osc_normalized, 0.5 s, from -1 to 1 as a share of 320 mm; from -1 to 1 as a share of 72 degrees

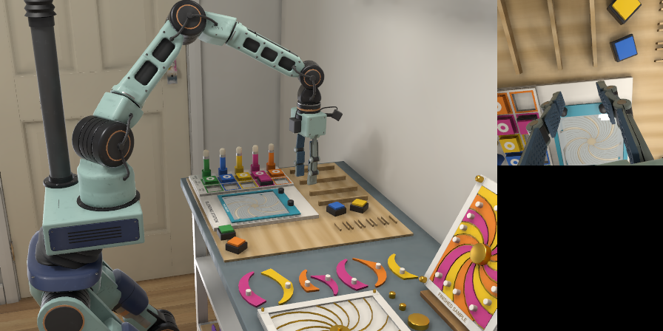R 575 100 98, -1 0 -100, 16 -99 0, 56. Base. Camera -2 -1375 747, 25 90 -37, 96 -27 0

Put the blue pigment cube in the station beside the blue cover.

[0.164, -0.251, -0.058, -0.001, -0.005, 0.086, 0.19, 0.000, 0.000, 0.000]
